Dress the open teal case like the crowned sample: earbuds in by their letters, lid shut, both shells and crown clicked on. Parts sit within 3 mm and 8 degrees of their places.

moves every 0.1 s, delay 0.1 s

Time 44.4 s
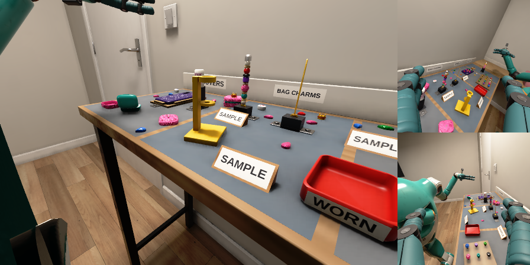C524 R576464249422508563563509577126t500425646i512574647m488574647e592508166 L464470350599507484487473405126t500575645i512426647m488426647e398518306 E560524

hold
R499496500 L499496500e503500502
R498486499501500499500e498487501 L498488499501500499500e509498506
R498476499501500498500e495477502 L498479499501500498500e512493508
R498471499e493470502 L499474499e512487509
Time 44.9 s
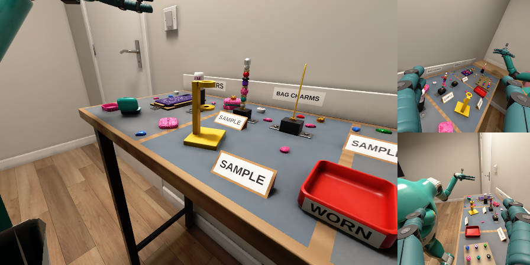C524 R575461248422508563563508577126t500425646i512574647m488574647e591508166 L463468349599506484487474404126t500575645i512426647m488426647e399519307 E560524

R498471499500500499500e491469502 L499472499e509483509
R499477499e489472502 L499477499501500500500e507483507
R501484501e487476502 L500482500e505485505
R502492502499500502500e484480502 L502489501499500502500e504487503
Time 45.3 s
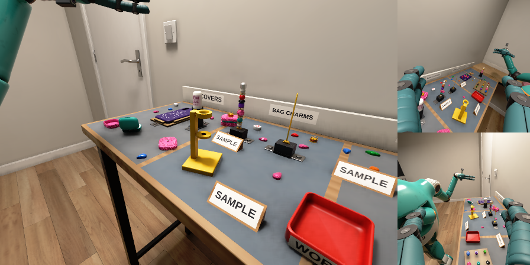C524 R576461245423509563563507577126t500425646i512574647m488574647e589506164 L464468347599505484486475404126t500575645i512426647m488426647e405524308 E560524

R504502503498500503500e486490502 L504497502498500503500e503492501
R503507502 L503502502
hold
L500499500
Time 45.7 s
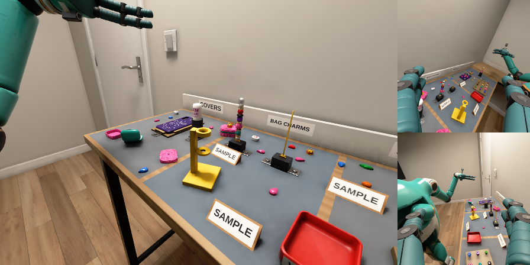C524 R577473247423508563564510576126t500425646i512574647m488574647e583512166 L466479350598508483486473405126t500575645i512426647m488426647e406532312 E560524

R499495499
E457500
hold
hold
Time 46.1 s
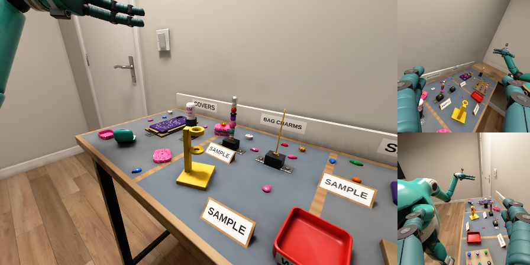C524 R576471250421508561561510578126t500425646i512574647m488574647e585511169 L462478348599507486489473404126t500575645i512426647m488426647e404531309 E556524

hold
hold
hold
E499500
E485505
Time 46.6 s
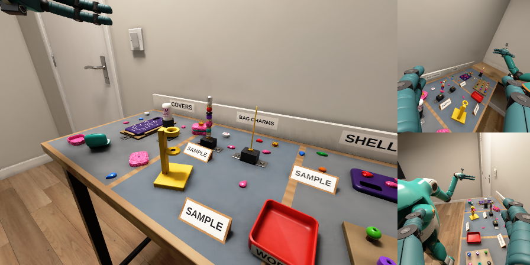C524 R573465261415508552552510585126t500425646i512574647m488574647e591505182 L448472347600507498500473404126t500575645i512426647m488426647e395525301 E552524

E459515
E425528
E394539
E371547
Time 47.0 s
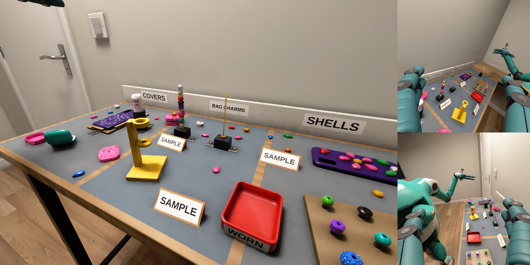C527 R567465267409508540541510591126t500425646i512574647m488574647e595505190 L433471335599507510512473404126t500575645i512426647m488426647e385525283 E540528

E361550
E366549
E385542
E416531
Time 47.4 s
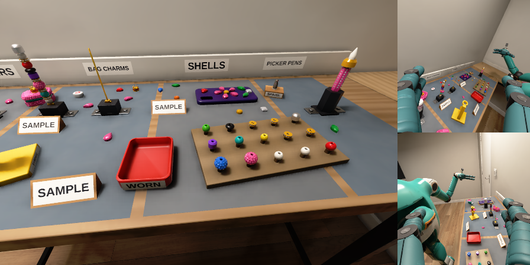C538 R532460299402508484485510598126t500425646i512574647m488574647e597500250 L382466283578507563562473426126t500575645i512426647m488426647e371520214 E507540

E451518
hold
hold
hold
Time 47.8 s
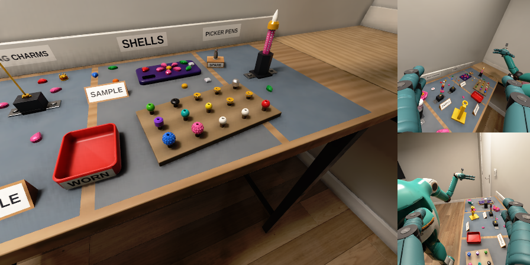C544 R514457305411508455456510589126t500425646i512574647m488574647e590497278 L375463245555507583581473448126t500575645i512426647m488426647e385517176 E494545

hold
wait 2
R499502502504503496500t500506500i500494500m500494500 L502501504497498505500
R498504503509507492500t500512500i500488500m500488500 L504502508494495510500
R498505504514510488500t500511500i500489500m500489500 L507503512491493515500
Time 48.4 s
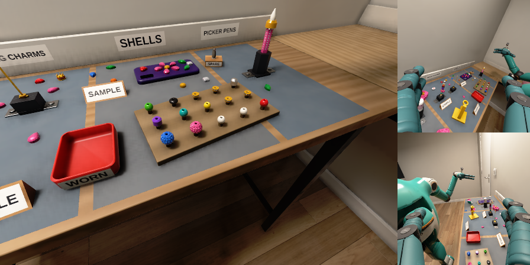C544 R513457306411511456457509590126t500427646i512572647m488572647e590496279 L375463245553510584583474451126t500575645i512426647m488426647e385516174 E494545

R497508506516512486500t500509499i500490499m500490499 L509504515489492518500
R494510509520515483500t500507500i500489500m500489500 L512506521487491521500
R492513512522518482500t500506500i500489500m500489500 L515509528485490523500
R491515514524521482500t500506500i500488500m500488500 L519513537484493522500
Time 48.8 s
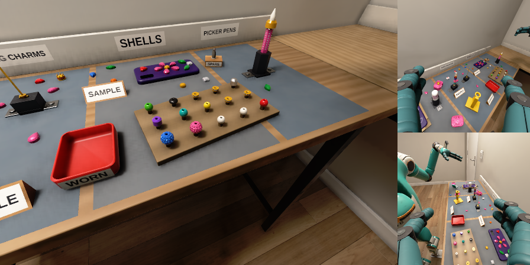C544 R511461309410538478474493596100t500440646i512557647m488557647e597489279 L378466252537536585593490464126t500575645i512426647m488426647e380508171 E494545

R490519516524523483500t500507500i500489500m500489500 L522516545485498520500
R489527519521524486500t500507500i500489500m500489500 L523517550489508516500
R487535520517525489500t500508500i500488500m500488500e500506498 L522518551491517514500
R489532516513522487500t500509500i500488500m500488500e491502505 L520515547488519513500
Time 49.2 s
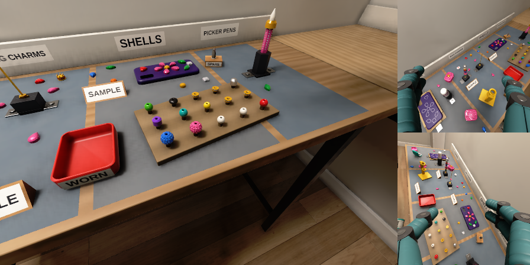C544 R507470317422558523500463593078t500448646i512543647m488543647e603484278 L386472271521563575593511465126t500575645i512426647m488426647e369492177 E494545

R491523512511520484500t500509500i500488500m500488500e483491513 L518512541483518514500
R495512507509514486500t500509500i500488500m500488500 L512507529485513512500
R499507503505508492500t500510500i500495500m500495500 L505504516490507507500
R500503500503504495500t500512500i500494500m500494500 L504501509493504504500
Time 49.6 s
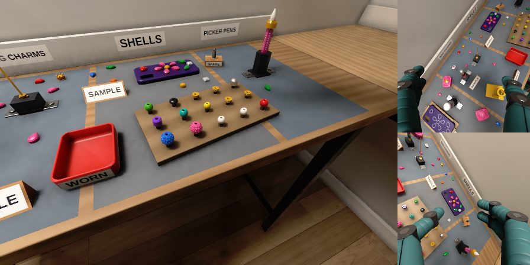C544 R503481322444565552515446583053t500459646i512529647m488529647e598482281 L393478287523581554578517440126t500575645i512426647m488426647e362467193 E494545

R499502499502503496500t500512500i500496500m500496500 L504500508494504504500
R499503500502503496500t500503499i500497499m500497499 L504501509494504504500
R500503501503503496500t500512496i500489497m500489497 L503502509494504504500e503471513
R500503500503503496500t500505500i500499500m500499500e497500503 L502502508494503504500e503482516
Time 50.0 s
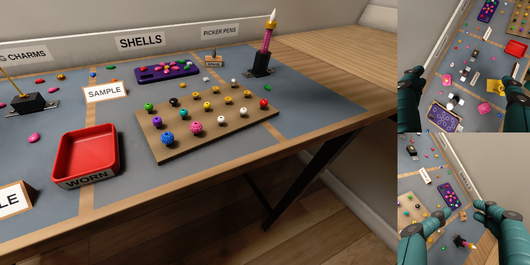C544 R503482323452566558516442580035t500471646i512524647m488524647e595481283 L395479291521588544573516434126t500575645i512426647m488426647e362452198 E494545

R499503500502503496500t500510498i500494499m500494499e497500502 L503502508494503504500e502494521
R499500500503503496500t500498501i500504501m500504501 L504499511493505505500
R499505500503504496500t500499501 L505504513489506507500
R499504500503504496500 L507504516488507508500
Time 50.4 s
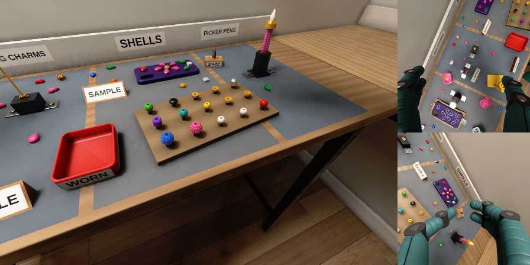C544 R503483323458566563516437576022t500479644i512519646m488519646e593480285 L396480294517593534569513428126t500575645i512426647m488426647e363450208 E494545

R500502500503503496500 L508503516488507509500
L508505515487507510500e516500546
L507506514487507510500e517491539
R500500500 L504507510489506508500e514490529
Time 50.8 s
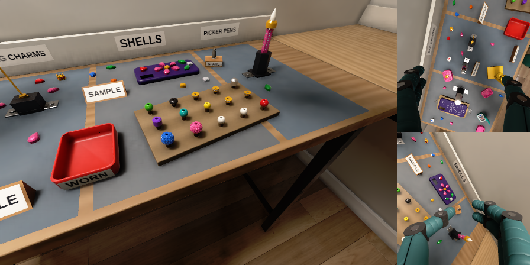C544 R503484323464565567517434573028t500477645i512522646m488522646e591479286 L399482300508599513560506420126t500575645i512426647m488426647e368455230 E494545

L502507506492504506500e510492518
L501505502496502503500
hold
hold
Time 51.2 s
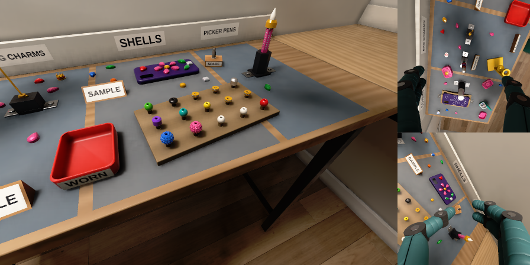C544 R503484323464565567517434573028t500477645i512522646m488522646e590479286 L400484303500600500554500416126t500575645i512426647m488426647e372451239 E494545

hold
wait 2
B500501501
B501503505
B502507509
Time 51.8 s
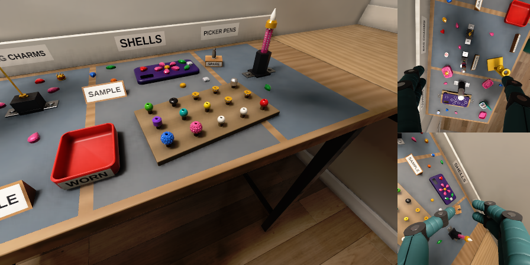C544 R503484323464565567517434573028t500477645i512522646m488522646e590479286 L400484303500600500554501416126t500575645i512426647m488426647e372451238 E494545

B503510513
B504514517
B505517521
B506519525
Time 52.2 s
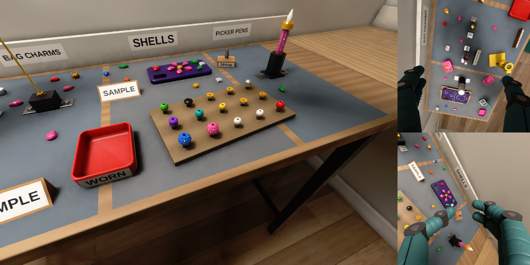C545 R502491325464565567517434573028t500477645i512522646m488522646e589486288 L399491306500600501554501416126t500575645i512426647m488426647e371458241 E494545

B506522529
B507525533
L499500500 B507527536
B508529538
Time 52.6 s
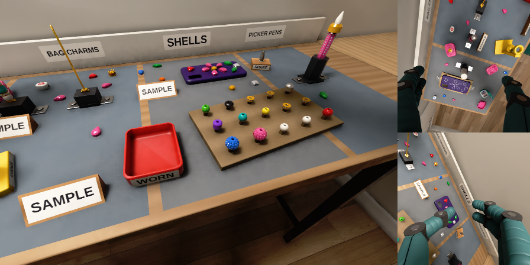C545 R502489327463565567516434573028t500477645i512522646m488522646e589484291 L399489307500600501554501416126t500575645i512426647m488426647e371456242 E494545

B509532541
B509534544
B509536546
B510537548
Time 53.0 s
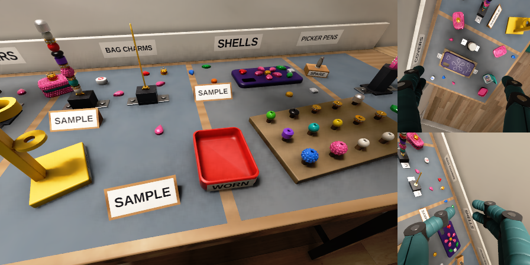C544 R499489327464565567517434573028t500477645i512522646m488522646e586483290 L396489307500600501554501416126t500575645i512426647m488426647e368456242 E494545

B510538550
B510539551
B510539551
B510540552
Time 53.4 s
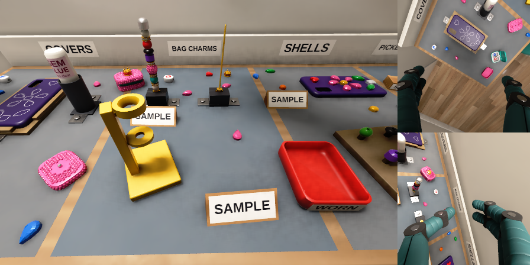C545 R502489324464565567517434573028t500477645i512522646m488522646e590484287 L399489305500600501554501416126t500575645i512426647m488426647e371456240 E494545

B510540552
B511540552
B511540552
L500500500499500500500 B510539551
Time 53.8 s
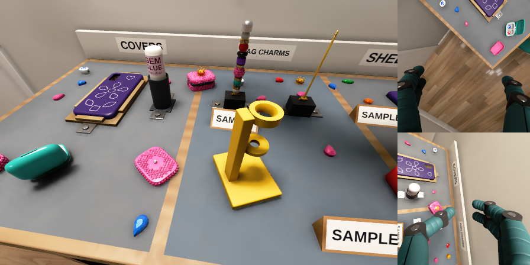C545 R501489327465565567517434573028t500477645i512522646m488522646e588484289 L397489308500600501553501415126t500575645i512426647m488426647e369456243 E494545

B510538550
B509537548
B509535546
B509534543
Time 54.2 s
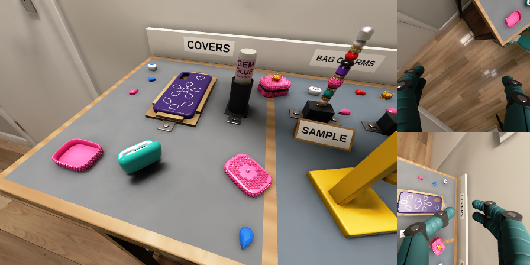C545 R500490324464565567516434573028t500477645i512522646m488522646e588484288 L397490304500600500554500416126t500575645i512426647m488426647e370457240 E494545

B509532541
B508530539
B507527536
B507525532
